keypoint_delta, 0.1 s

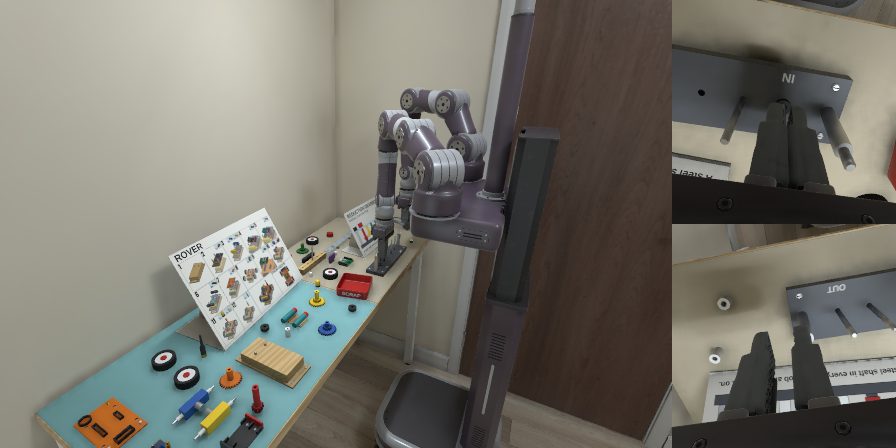R 294 559 1370, 0 100 0, -49 0 -87, 18. L 175 619 1191, -1 100 -1, -50 -1 -87, 5. Base. Camera 684, 0 38 92, 100 1 0

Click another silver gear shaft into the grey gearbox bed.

R500500500 L500499500503500504498499496 B500500500
